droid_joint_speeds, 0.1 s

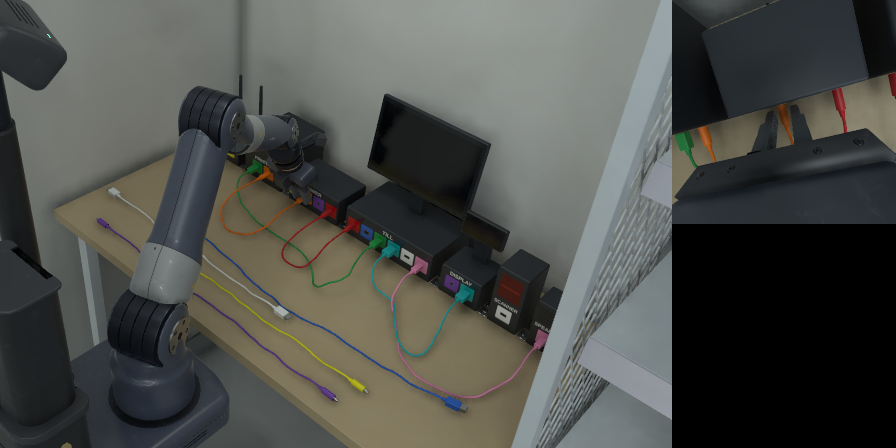R joints -20 45 73 -11 42 27, 633 175 847, 38 -1 -93, -1 -100 0, 21. Torso joints 401. Base. Camera -528 -834 1969, 62 48 -61, 66 -75 8

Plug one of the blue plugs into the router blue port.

[-0.01, -0.05, 0.03, 0.00, 0.02, 0.00, 0.80, 0.000, 0.000, 0.000, 0.00]
